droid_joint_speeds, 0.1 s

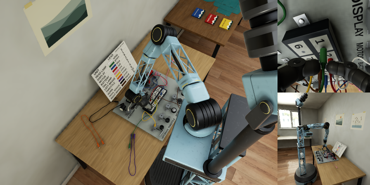R joints 50 79 31 118 76 -63 -79, 427 -265 76, -27 -42 -87, 83 -55 1, 9, tips 0 -17 158, 30 125 157, 0 15 161, -30 124 157. Torso joints 827. Base. Camera 167 583 1657, 19 -49 -85, -93 -38 0

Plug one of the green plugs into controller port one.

[0.00, 0.00, 0.00, 0.00, 0.00, 0.00, 0.00, 1.00, 0.000, 0.000, 0.000, 0.000, 0.000, 0.000, 0.000, -0.012, 0.000, 0.000, 0.000, 0.000, 0.000, 0.000, 0.000, 0.00]
